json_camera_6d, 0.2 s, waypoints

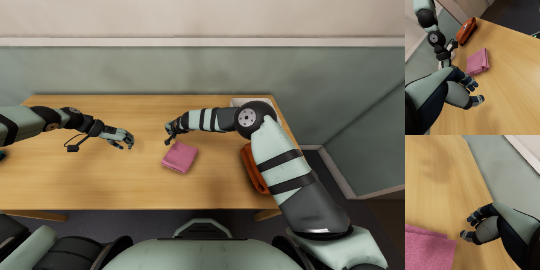R -160 0 707, -7 55 83, -65 -65 38, 22, tips 13 22 105, 18 57 105, 3 56 105, -10 57 102. L -329 50 574, -1 61 79, -98 14 -11, 20, tips 12 -23 104, 18 -56 105, 4 -55 105, -11 -56 102. Base. Head 0 52. Camera 617, 0 -61 -79
{"right": {"position": [-0.160, 0.000, 0.707], "rotation": [-0.752, 0.518, -0.407, -0.655, -0.653, 0.380], "gripper": 0.022, "thumb": [0.013, 0.022, 0.105], "index": [0.018, 0.057, 0.105], "middle": [0.003, 0.056, 0.105], "ring": [-0.010, 0.057, 0.102]}, "left": {"position": [-0.329, 0.050, 0.574], "rotation": [0.177, 0.780, -0.600, -0.984, 0.136, -0.114], "gripper": 0.020, "thumb": [0.012, -0.023, 0.104], "index": [0.018, -0.056, 0.105], "middle": [0.004, -0.055, 0.105], "ring": [-0.011, -0.056, 0.102]}, "base": [0.000, 0.000, 0.000], "head": [0.000, 0.908]}

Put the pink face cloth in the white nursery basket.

{"right": {"position": [-0.159, -0.006, 0.699], "rotation": [-0.717, 0.548, -0.431, -0.692, -0.631, 0.350], "gripper": 0.023, "thumb": [0.013, 0.021, 0.104], "index": [0.017, 0.057, 0.105], "middle": [0.003, 0.056, 0.105], "ring": [-0.010, 0.057, 0.102]}, "left": {"position": [-0.329, 0.050, 0.574], "rotation": [0.177, 0.780, -0.600, -0.984, 0.136, -0.114], "gripper": 0.019, "thumb": [0.012, -0.023, 0.104], "index": [0.018, -0.056, 0.105], "middle": [0.004, -0.055, 0.105], "ring": [-0.011, -0.056, 0.102]}, "base": [0.000, 0.000, 0.000], "head": [0.000, 0.908]}
